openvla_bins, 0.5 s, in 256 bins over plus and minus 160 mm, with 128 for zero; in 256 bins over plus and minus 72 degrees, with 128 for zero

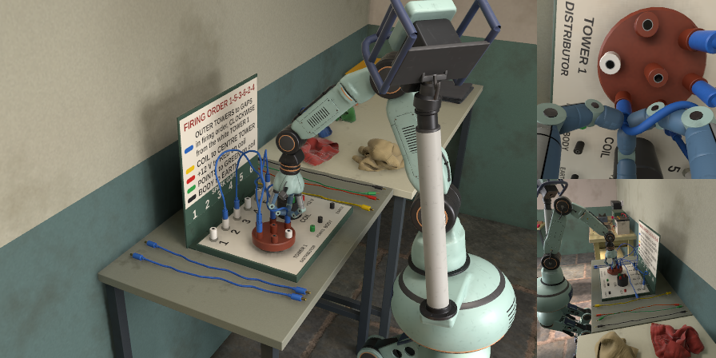R 55 109 1809, -4 89 45, -73 -34 59, 5, tips 0 -12 129, 6 6 130, -9 5 129. Base. Camera 1048, 0 -89 -47

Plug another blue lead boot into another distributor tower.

129 117 123 128 128 128 27 128 134 122 121 125 119 134 125 119 128 128 128
